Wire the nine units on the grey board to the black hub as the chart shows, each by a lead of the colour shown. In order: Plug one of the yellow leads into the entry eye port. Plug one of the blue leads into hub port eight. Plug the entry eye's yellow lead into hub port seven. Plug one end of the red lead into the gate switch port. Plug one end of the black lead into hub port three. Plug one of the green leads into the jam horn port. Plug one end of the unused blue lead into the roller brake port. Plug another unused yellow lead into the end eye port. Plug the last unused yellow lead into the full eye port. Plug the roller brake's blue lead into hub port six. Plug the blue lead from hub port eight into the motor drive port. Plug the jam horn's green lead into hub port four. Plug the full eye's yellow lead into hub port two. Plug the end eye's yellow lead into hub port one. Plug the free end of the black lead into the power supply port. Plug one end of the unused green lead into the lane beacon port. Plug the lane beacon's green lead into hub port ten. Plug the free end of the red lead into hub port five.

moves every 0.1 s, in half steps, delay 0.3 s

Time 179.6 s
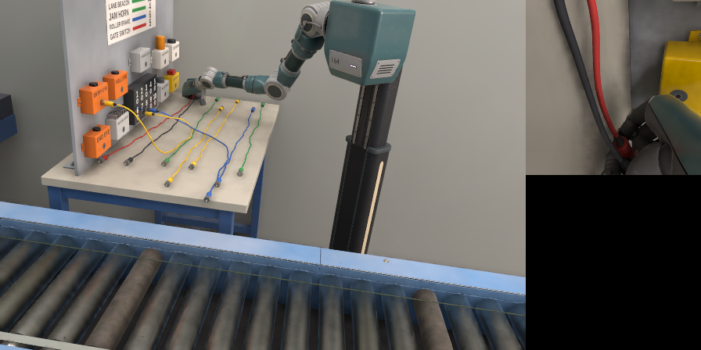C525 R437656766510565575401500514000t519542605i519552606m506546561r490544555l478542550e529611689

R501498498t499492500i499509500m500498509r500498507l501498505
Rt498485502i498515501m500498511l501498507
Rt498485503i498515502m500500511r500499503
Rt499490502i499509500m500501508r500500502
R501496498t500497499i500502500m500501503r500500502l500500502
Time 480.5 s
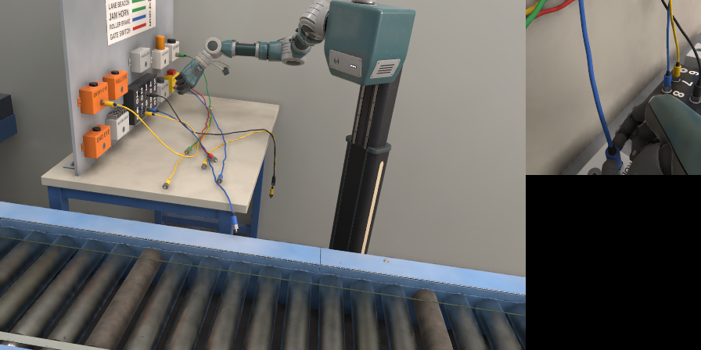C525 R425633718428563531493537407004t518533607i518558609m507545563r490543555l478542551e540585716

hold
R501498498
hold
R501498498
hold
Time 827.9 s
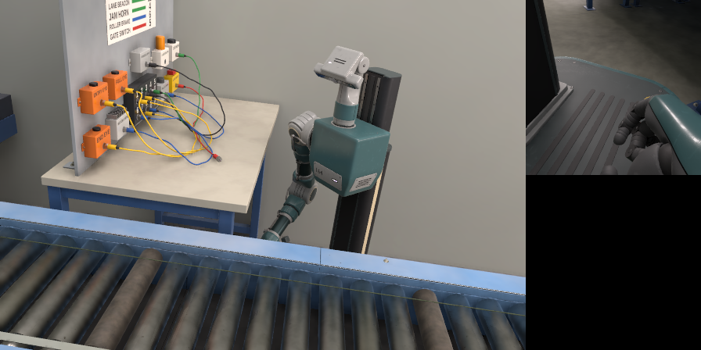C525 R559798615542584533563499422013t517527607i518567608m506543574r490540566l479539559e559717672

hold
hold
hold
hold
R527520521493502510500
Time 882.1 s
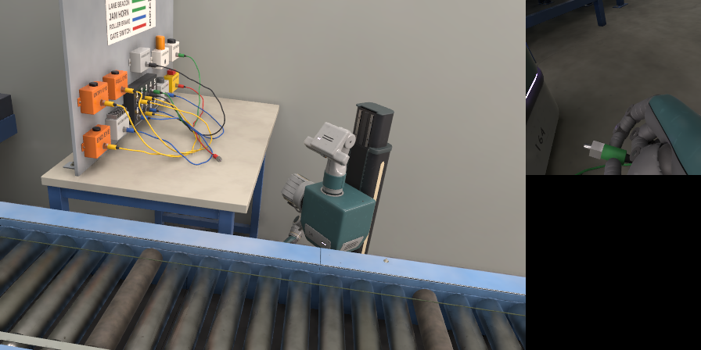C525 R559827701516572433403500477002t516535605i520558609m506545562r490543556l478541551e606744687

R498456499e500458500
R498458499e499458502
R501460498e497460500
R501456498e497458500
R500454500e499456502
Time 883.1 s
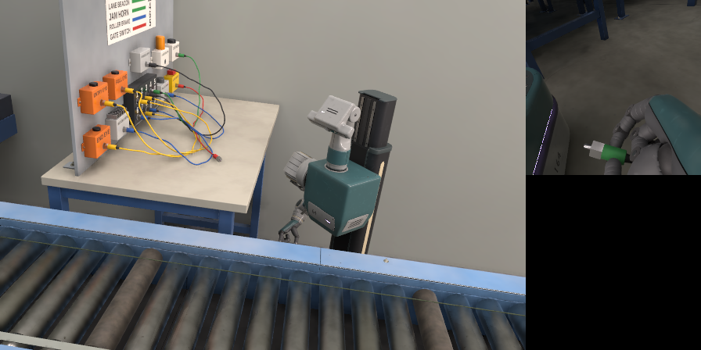C525 R559804701516572432403500477002t516535605i520558609m506545562r490543556l478541551e607722687

R501456498e499458502
R500458500e497458500
R500456500e499458502
R500454500e500458500
R501456498e499458502
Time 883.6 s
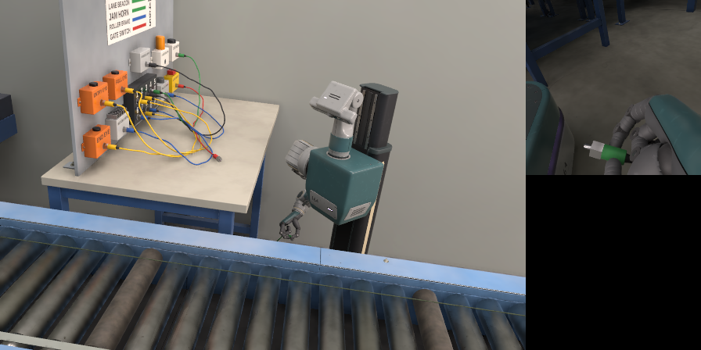C525 R559792701516572432403500477002t516535605i520558609m506545562r490543556l478541551e606710687

R500460497e496458502
R498458499e496458502
R498454499e499456502
R500452500e500456500
R501454498e500456500
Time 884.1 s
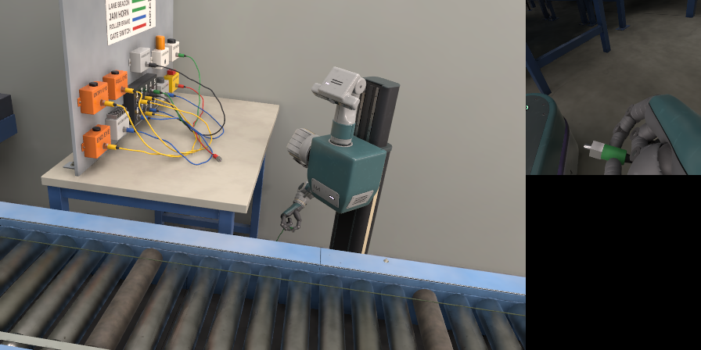C525 R559781701516572432403500477002t516535605i520558609m506545562r490543556l478541551e606699687

R501454498e499456502
R501456498e499456502
R500456500e499458502
R498458499e497460500
R498456499e497458500
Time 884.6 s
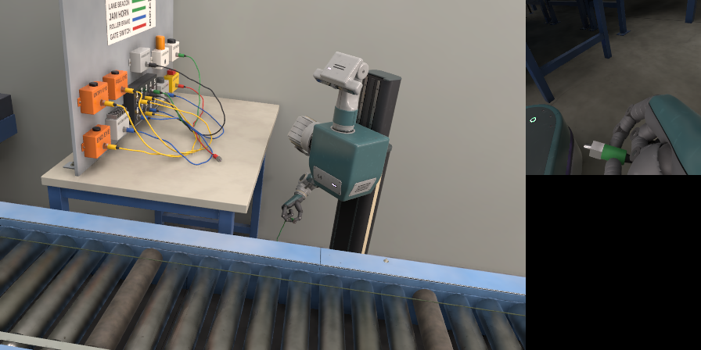C525 R559769701516572432403500477002t516535605i520558609m506545562r490543556l478541551e607687687

R498456499e497456500
R500456500e499456502
R501456498e499458502
R501456498e499456502
R500458497e497458500
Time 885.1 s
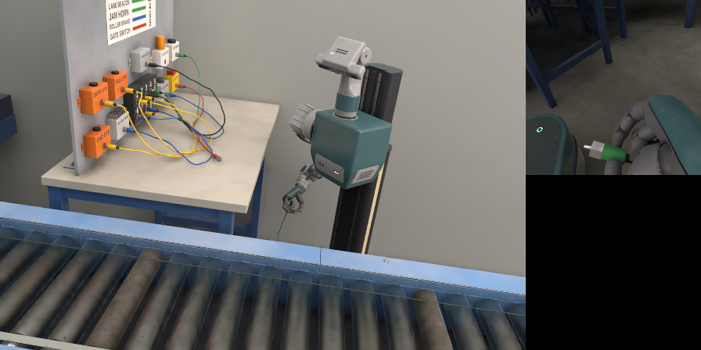C525 R559758701516572432403500477002t516535605i520558609m506545562r490543556l478541551e606676687

R498464499e493462502
R498470499e492468501
R500478500e493476502
R500484497e499486502
R500492497
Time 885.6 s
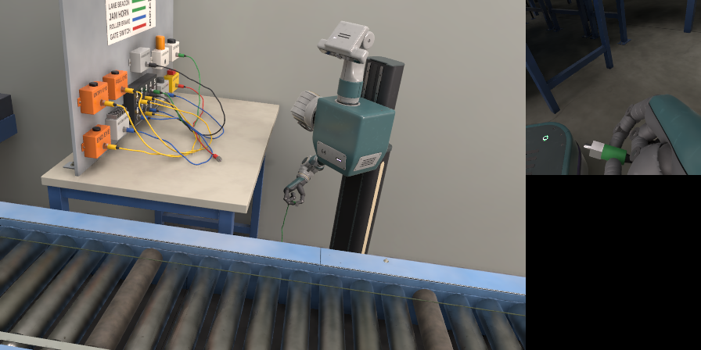C525 R559748701516572432403500477002t516535605i520558608m506545562r490543556l478541551e606666687

hold
hold
hold
hold
hold
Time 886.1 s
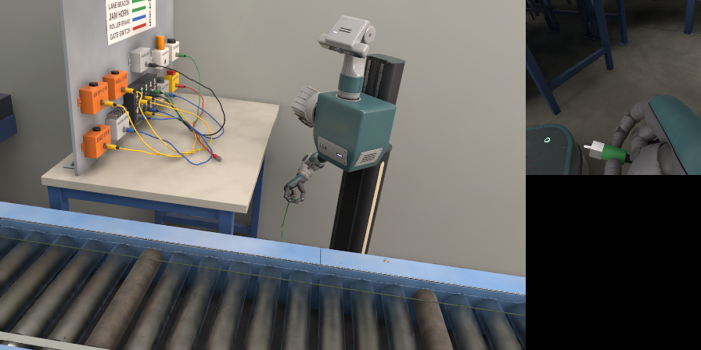C525 R559747701516572432403500477002t516535605i520558608m506545562r490543556l478541551e606664687

R498494499
R498484499e499486502
R501476498e496476502
R501468498e496466502
R500460497e497462500
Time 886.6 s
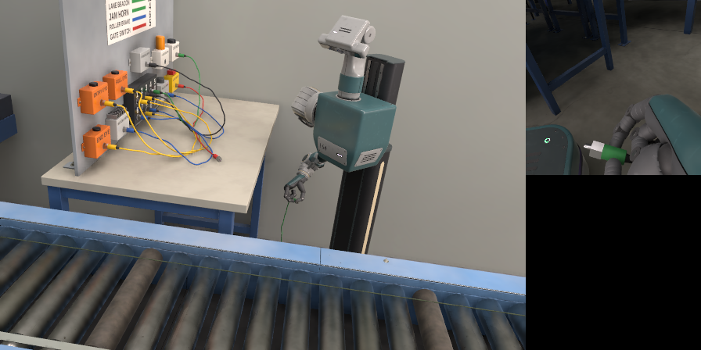C525 R559745701516572432403500477002t516535605i520558608m506545562r490543556l478541551e606663687

R498452499e500454500
R500444500e503450500
R500442500e504448501
R501448498e502452501
R500452497e502454501
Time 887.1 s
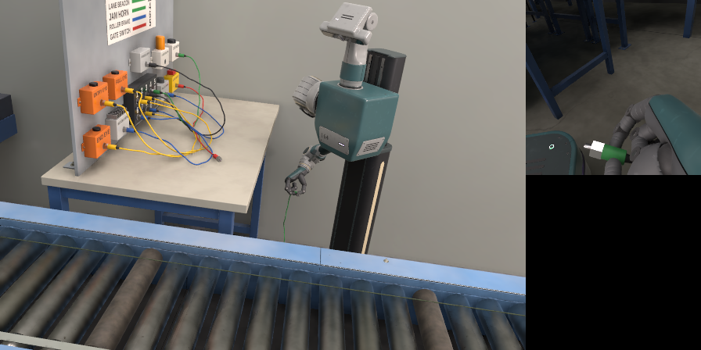C525 R559734701516572432403500477002t516535605i520558608m506545562r490543556l478541551e606652687

R500456497e499458502
R500456497e499458502
R500458497e497460500
R498456499e499458502
R500456500e499458502
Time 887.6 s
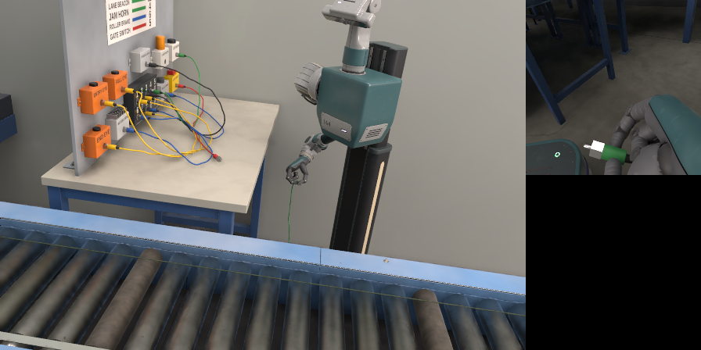C525 R559722701516572432403500477002t516535605i520558608m506545562r490543556l478541551e607640687

R500458500e499458502
R500458497e497460500
R500456497e497458500
R498452499t503517491i502483489e499454502
R500454500t504518489i502482487e498456503
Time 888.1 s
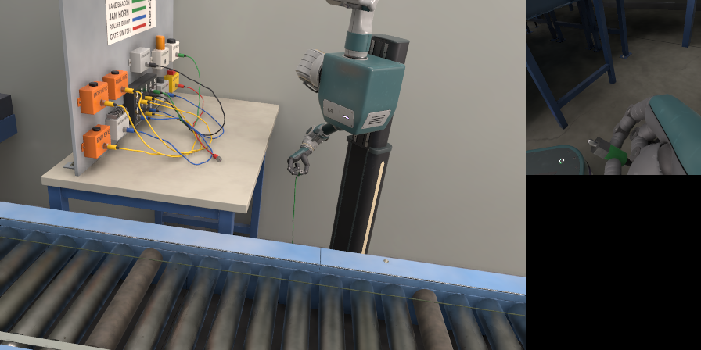C525 R559711701516572432403500477002t516535606i520558608m506545562r490543556l478541551e606629687

R500452500t504520488i503480486e499454502
R500450500t504518488e499454502
R498442503t504521485i504481485e502450504
R500454500t504521485i504481486e500456503
R500460497t505523484i505480485e499460502
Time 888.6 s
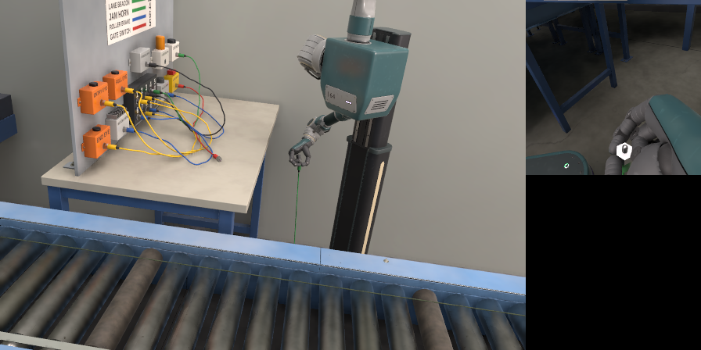C525 R559700701516572432403500477000t517540604i520551605m506545562r490543556l478541551e606617687

R498460496t505524481i505478482e497460500
R500456497t506528477i506475477e497458500
R500512497t506528476e485504503
Ri507474476e496530502
Ri507475475
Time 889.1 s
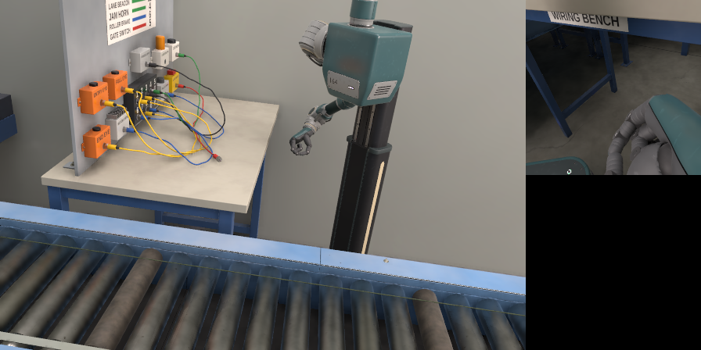C525 R559688702516572432403500477000t517541605i520551607m506545562r490543556l478541551e606606687

Rt506524478i506477479
Rt505523479i506478480m500500501
Rt505522479i506479480m500501500r500501500l501501500
Rt504519483i505482484m500501498r500501498l500501498
Rt504516485i505485486
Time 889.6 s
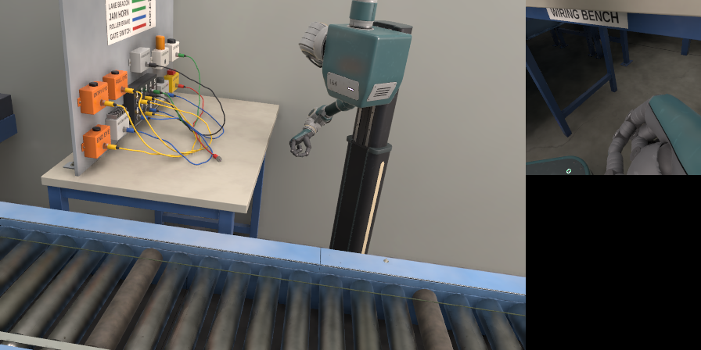C525 R559692702516572432403500477000t517542606i519551607m506545562r490543556l478541551e606609687

Rt503514487i504487488
R502504504508500493500t503510490i504492491m500500501r499500500l500500501
R506510509521498483500t501498498i501505498m500496504r500498504l501499503
R506516512528498476500t500484501i499518502m500497509r500497507l502496507
R506518512529498475500t500481503i499520504m500499511r500497510l502496507
R506518515529498475500t499485504i498514504m500501508l501498507
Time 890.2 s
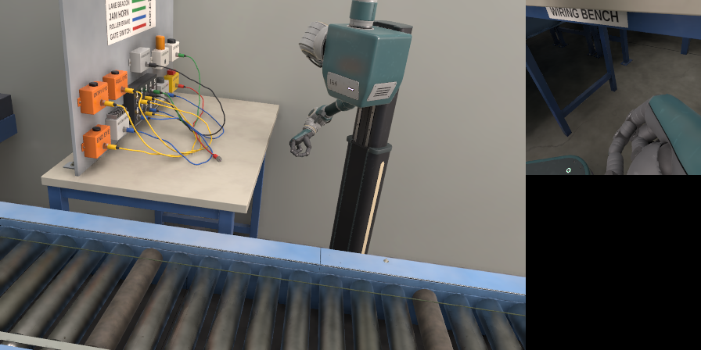C525 R559693702518574435403504477000t517541604i520551605m507546561r490543554l477542550e607608687

R506518515531498473500t500495501i499504501m500501505l500501504
R506518515532498474500r500500502l500501502
R506518512531498476500t501501499i500498499
R506518512529498475500t500502500
R505520514529498475500
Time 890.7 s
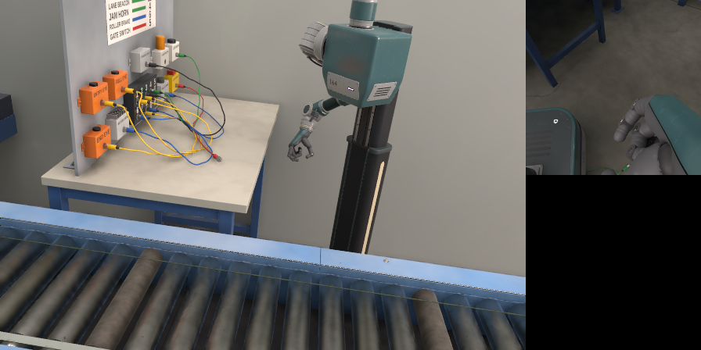C525 R562698707538582456407532480018t517524606i518570608m507544573r490540565l479539559e610602689

R505520514529498475500i500499500
R506520515529498475500t500501500
R505518514528498476500
R504516511526498479500t500501500i499499500
R502510507518498486500
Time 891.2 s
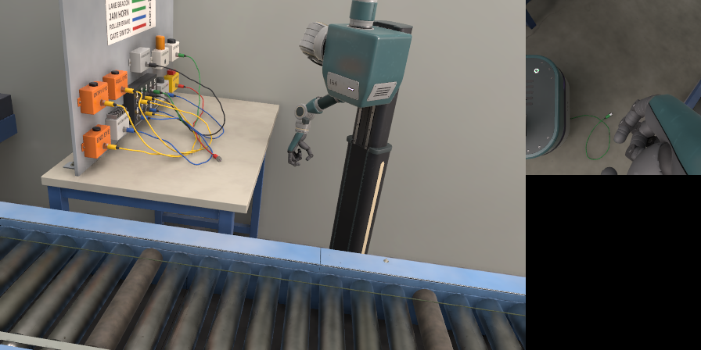C525 R564703712557579478418556490015t517526606i518568608m507544574r490540566l479539559e609600692

Ri500499500
R500500500i500499500
hold
hold
hold
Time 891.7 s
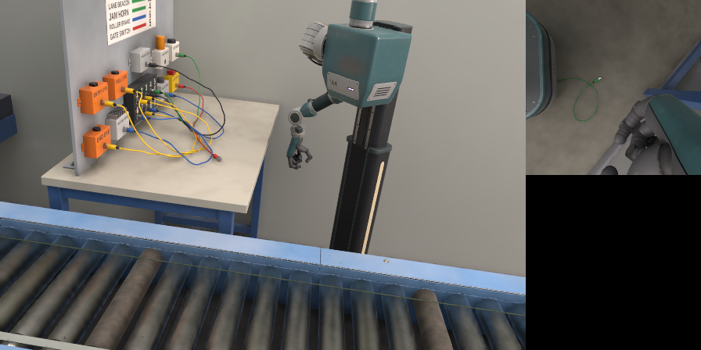C525 R565706715566574491425567498013t517527606i517567608m507544574r490540566l479539559e607601694

hold
R501498496
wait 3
R489500484491494508500t500503500i500497500
R479500471481488518500t501507497i501493497m500500499r500501499
R474500465476484525500t500501500i500498500m500500501r500501500
R472500464476484525500t501505498i501494498m499500500
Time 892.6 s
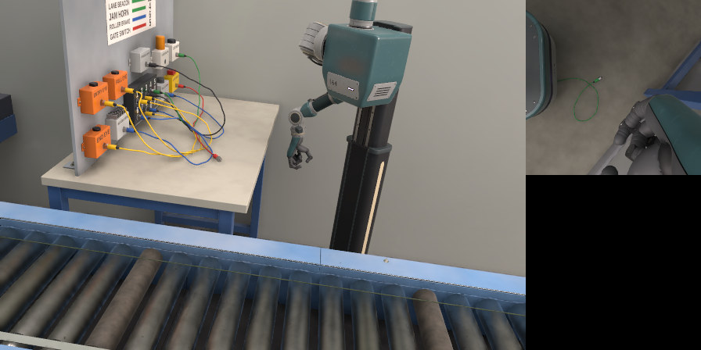C525 R565706714566574490425566498013t517527606i517567608m507544574r490540566l479539559e607601694

R472500464475484523500t502514494i503487493m500500497r500500498l500500498
R474500465475484523500t500500501i500499500m499500500r500500501l500500501
R474500465475484523500t499495503i498506503m500500501l500500501
R475502463475484523500t499491504
R474502465475484523500
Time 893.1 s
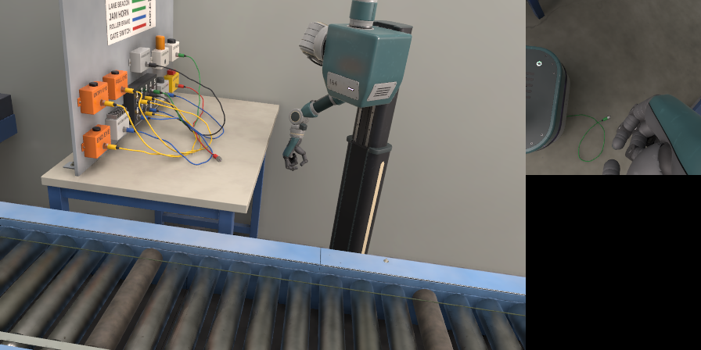C525 R558707706552584482416547474000t519539602i520554603m506544572r490540565l479539558e607603692

R474502465476486522500
R474500465476486522500
R474502465475484523500
R474502468477484523500
R478502473481488518500
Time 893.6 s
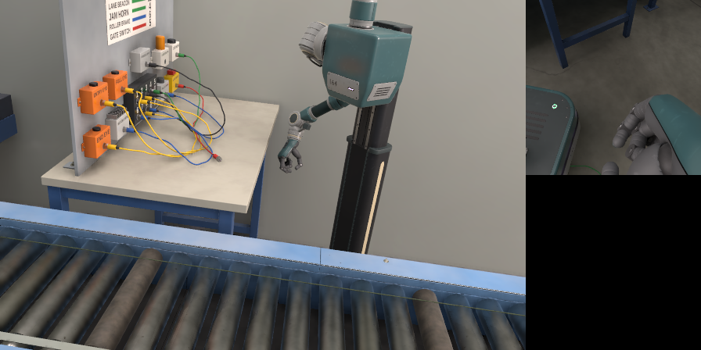C525 R551707696537587469414521454008t518531606i518563608m506544574r490541566l479539560e604609690

R486500482489492512500
hold
R501500498500500500500
hold
R501500498
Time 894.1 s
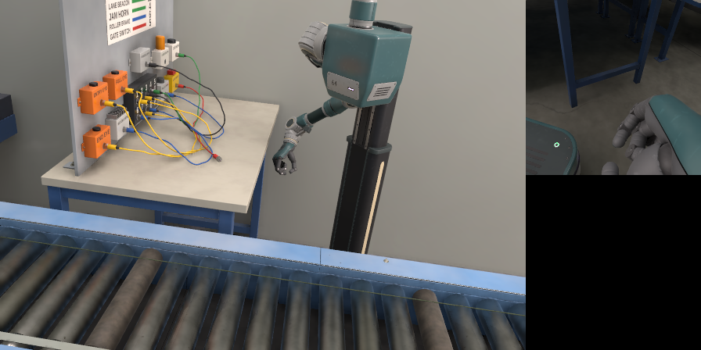C525 R545707690527587459418499443008t518531606i518563608m506544574r490541566l479539560e599614689

R500504497e500506503
R500510497e500514503
R500518497e500522503
R501526498e499530502
R501536498e499538502
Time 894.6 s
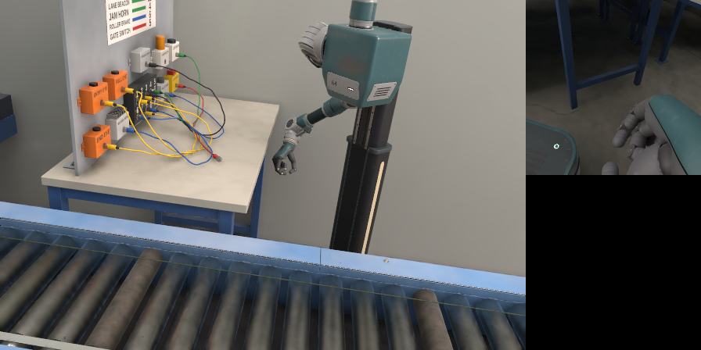C525 R545708690528587459417500444008t518531606i518563608m506544574r490541566l479539560e600615689

R500544497e496544502
R498552499e493550500
R498552499e493550500
R500548497e494548501
R500542497e497544500
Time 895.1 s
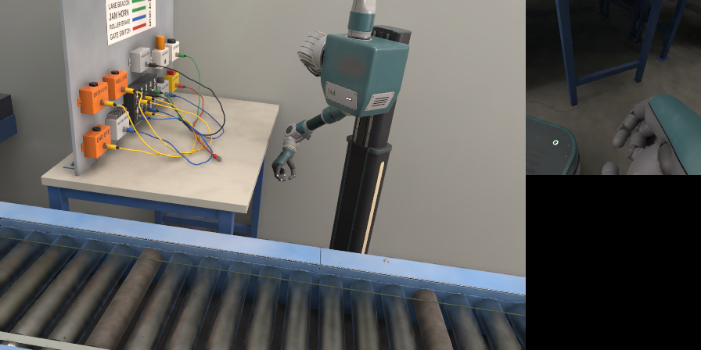C525 R545717690528587459417500444008t518531606i518563608m506544574r490541566l479539560e599625689

R500538497e499542502
R501540498e499542502
R501540498e499542502
R498542499e497544500
R498540499e499542502
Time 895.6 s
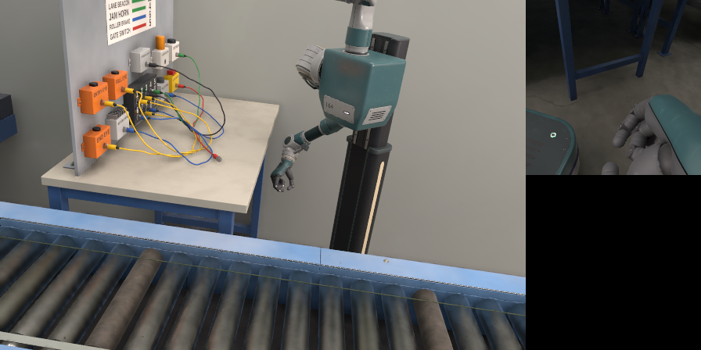C525 R545729690528587459417500444008t518531606i518563608m506544574r490541566l479539560e599636689

R500540497e499542502
R501538498e499540502
R501538498e499540502
R498540499e499542502
R498544499e497546500
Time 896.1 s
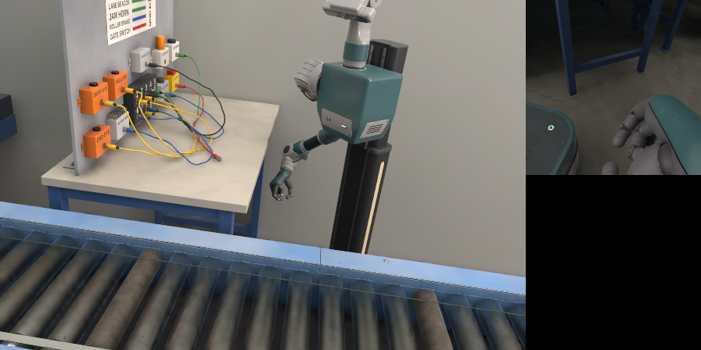C525 R545740690528587459417500444008t518531606i518563608m506544574r490541566l479539560e599647689

R500542497e497544500
R501540498e499540502
R501538498e499540502
R500538500e499542502
R498540499e499544502
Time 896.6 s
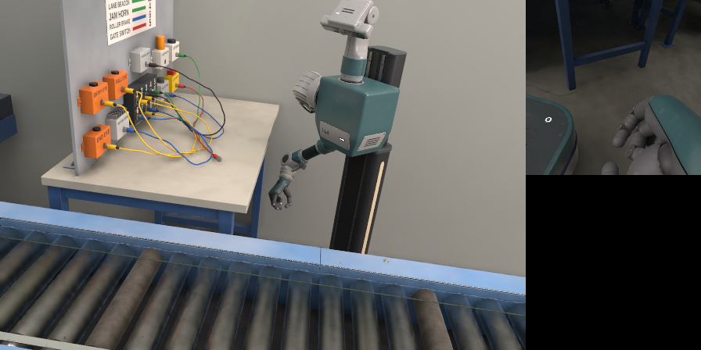C525 R545751690528587459417500444008t518531606i518563608m506544574r490541566l479539560e599658689

R500544497e499546502
R500544497e499544502
R500544500e497544500
R500542500e497544500
R500540500e498544499
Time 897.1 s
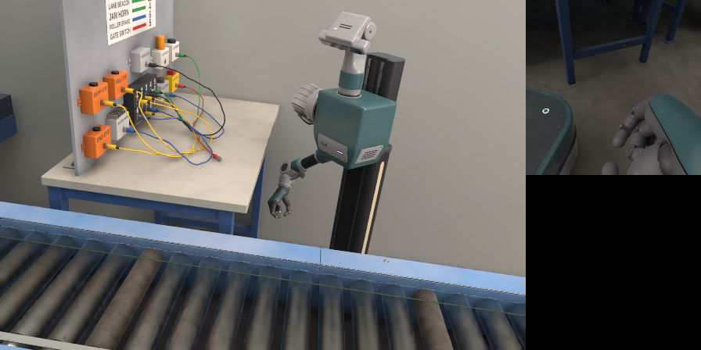C525 R545762690528587459417500444008t518531606i518563608m506544574r490541566l479539560e599669689

R500540497e500542500
R500540497e499542502
R500540497e499542502
R500538500e499542502
R500534500e502540501
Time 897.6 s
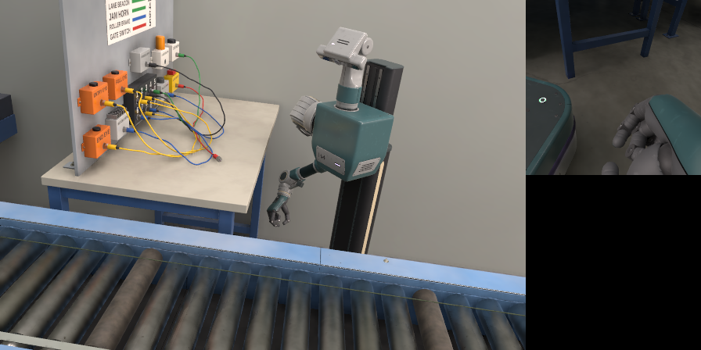C525 R545773690528587459417500444008t518531606i518563608m506544574r490541566l479539560e599680689

R500528500e506534502
R501518498e503524502
R501510498e500512503
Re497504500
R498502499
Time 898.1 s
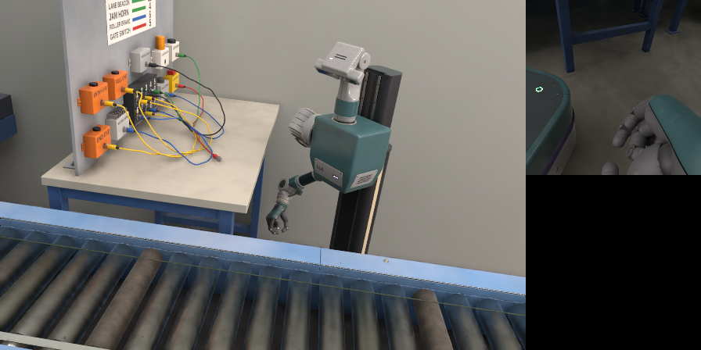C525 R545782690528587459417500444008t518531606i518563608m506544574r490541566l479539560e600689689

hold
hold
hold
R500504500
R500512500e499514502
R500522497e499524502
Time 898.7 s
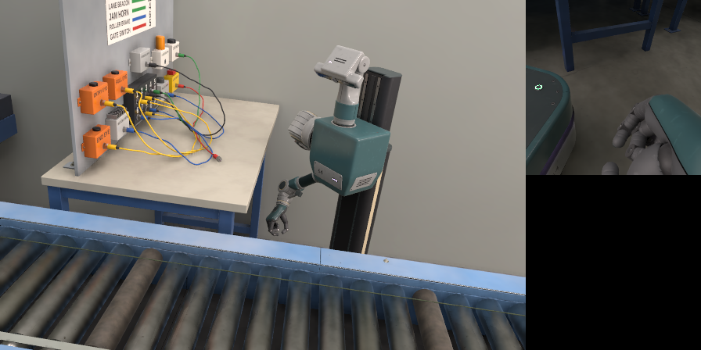C525 R545782690528587459417500444008t518531606i518563608m506544574r490541566l479539560e600689689

R500530497e500532500
R501536498e497538500
R500544500e496544499
R500552500e493548500
R500550500e493548500
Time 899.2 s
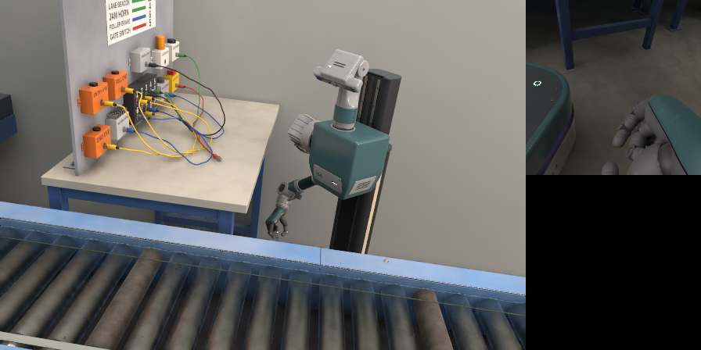C525 R545788690528587459417500444008t518531606i518563608m506544574r490541566l479539560e600695689

R500542497e499542502
R498540499e499542502
R500542500e499544502
R500544500e497546500
R501540498e500542500
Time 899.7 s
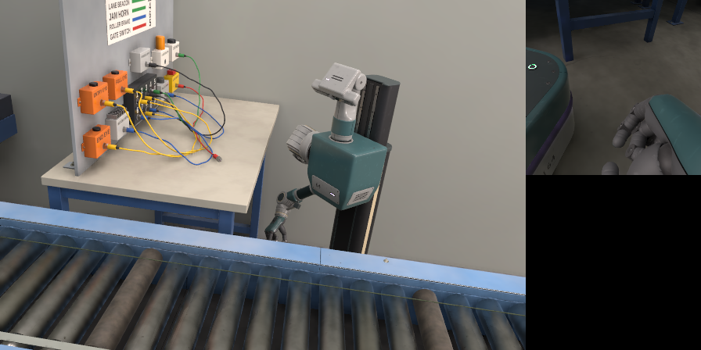C525 R545800690528587459417500444008t518531606i518563608m506544574r490541566l479539560e599707689

R500538497e500540500
R500538500e500540500
R500542500e497544500
R500542500e497544500
R498540499e499542502
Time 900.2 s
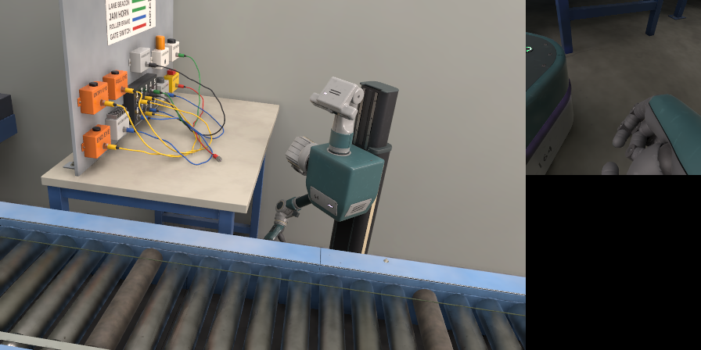C525 R545811690528587459417500444008t518531606i518563608m506544574r490541566l479539560e599718689

R498540499e499542502
R501540498e500542500
R501540498e500542500
R500542500e499544502
R500544500e497546500
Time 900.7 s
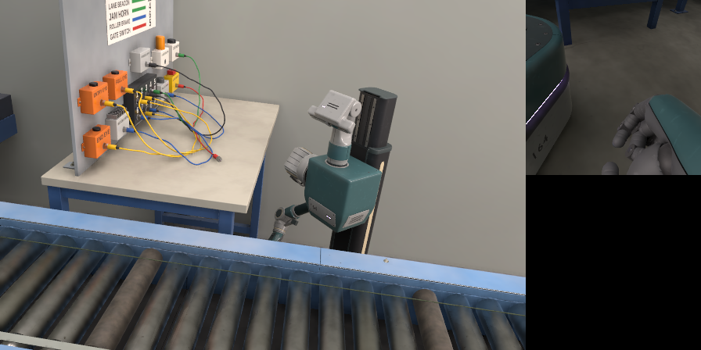C525 R545821690528587459417500444008t518531606i518563608m506544574r490541566l479539560e599728689

R500542500e497544500
R501540498e499540502
R500540500e499542502
R500542500e499544502
R498542499e500544500
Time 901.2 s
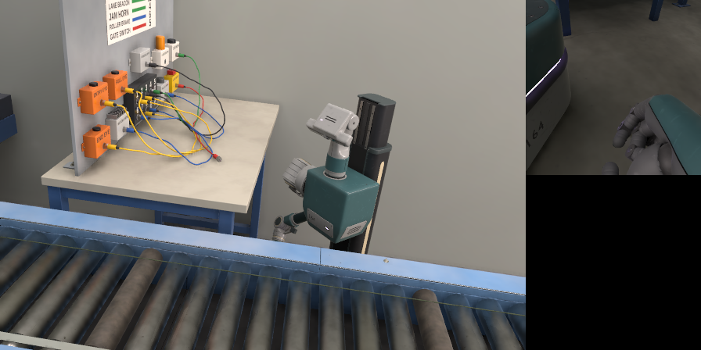C525 R545832690528587459417500444008t518531606i518563608m506544574r490541566l479539560e599739689

R498542499e500544500
R500542500e500544500
R501544498e499544502
R501542498e500544500
R500542500e498544499
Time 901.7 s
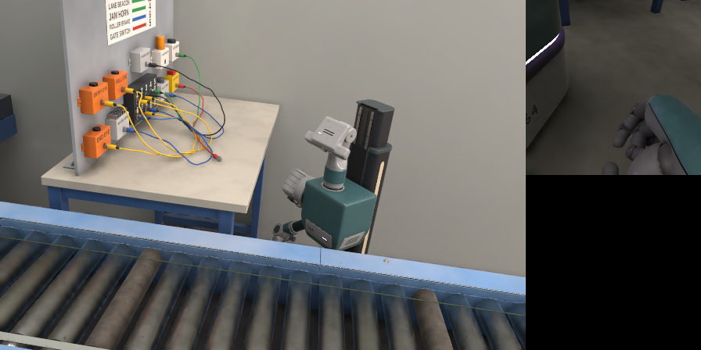C525 R545844690528587459417500444008t518531606i518563608m506544574r490541566l479539560e599751689

R500540500e500542500
R500534500e503538502
R500526500e506532502
R500516500e504522501
R500508500
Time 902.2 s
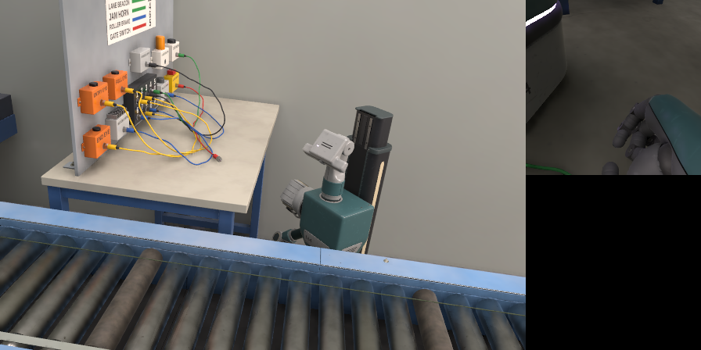C525 R545855690528587459417500444008t518531606i518563608m506544574r490541566l479539560e599761689

hold
hold
hold
R520522477500502500500
R541544456498504499500
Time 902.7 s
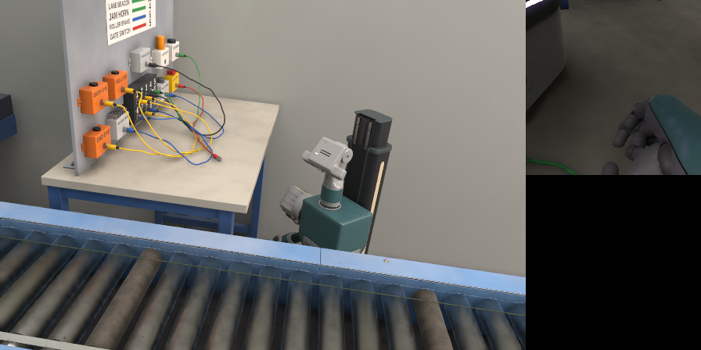C525 R545857690528587459417500444008t518531606i518563608m506544574r490541566l479539560e600764689

R552554444498506499500
R546550450500506500500
R528540466
R511528486
R501518498
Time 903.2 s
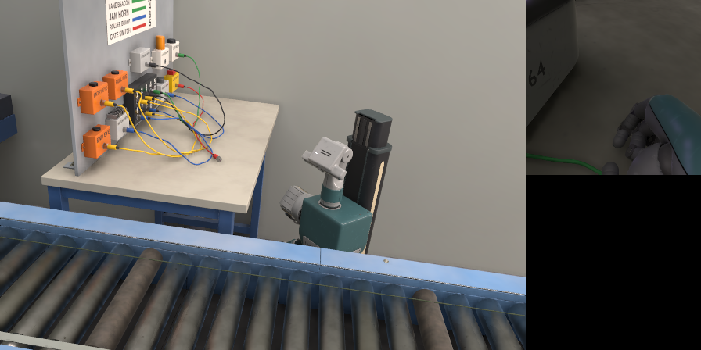C525 R553866681527586457416500446008t518531606i518563608m506544574r490541566l479539560e603768681

R502514501501500498500
hold
hold
R500504500t500503500i500498500
Rt500505500i501496500
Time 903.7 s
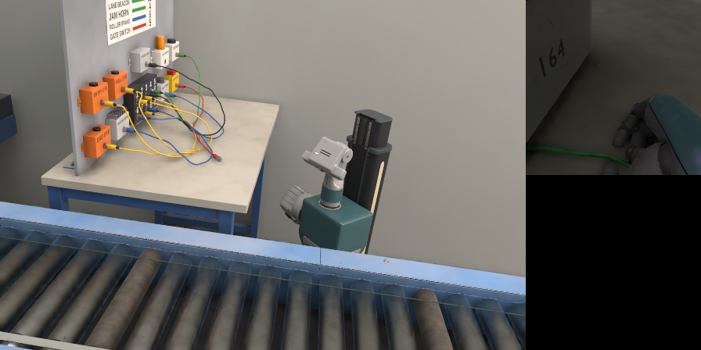C525 R556872678527586457415500447008t518530606i518563607m506544574r490541566l479539560e602770680

hold
Ri500496500
Ri500496501
Ri500496501
Rt499503500i500496500
Rt499503500i500495500
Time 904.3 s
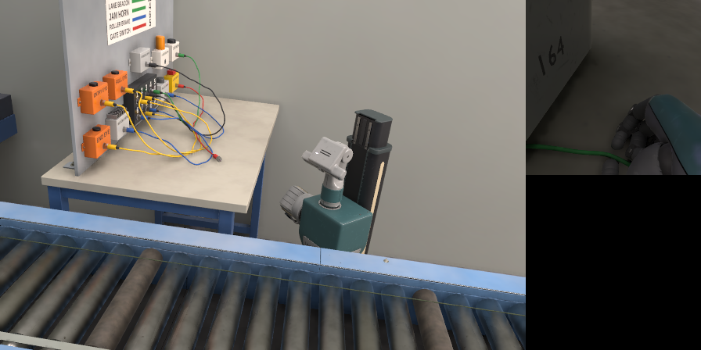C525 R556872678527586457415500447003t518533606i518560607m506544574r490541566l479539560e602770680

hold
Rt499503500i500495500
Ri500495500
Rt500503500i501495500
Rt500504500i501496499
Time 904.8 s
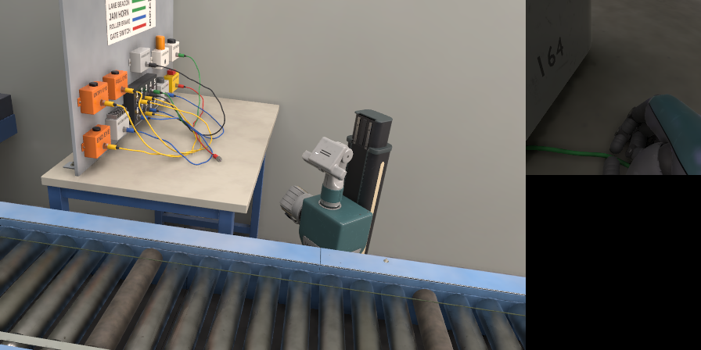C525 R556872678527586457415500447000t518536606i519555608m506544574r490541566l479539560e602770680

Ri501495499
Rt499504500i500498499
Rt499502499r500500499l500500499
Rt500505497i501495497m500500497r500500497l500500497
Ri501494497l501500497
Rm500500497r500500497
R501498498m500500497r500500497l501501498
R501494498m500500497l501500498
R499488502m500500497r500500497l500500498
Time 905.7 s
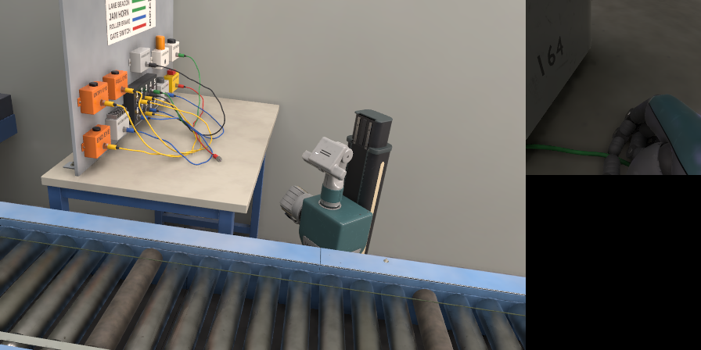C525 R556872678527586457415500447000t519538606i519552608m506544571r490540564l479539557e602770680

R494486508t500504498i501496498m500500497r500500497l500500498
R489488517t499503498i500497498m500500497r500501498
R483490525m500500499l500501499
R480494533i500497498m500500501l500501500
R478496536t500504498
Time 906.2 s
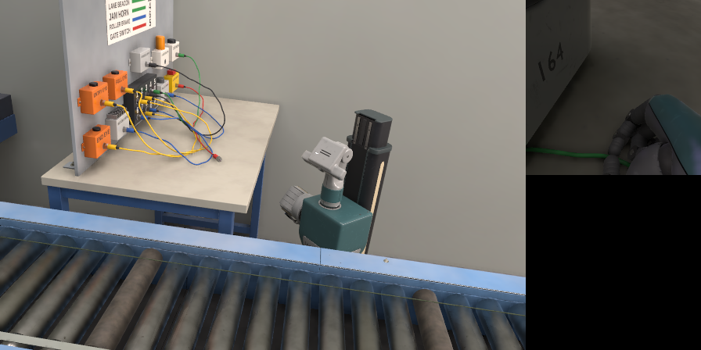C525 R555870679527586457415500447000t519537607i519552608m506544567r490540560l479540554e602769681

R479500534m500501500
R481500531i501497499m500501499r500501499l500500499
R487500520t500504498i501496498m500501498
Rm500500498r499501498l500501498
Rm500500498r499501498
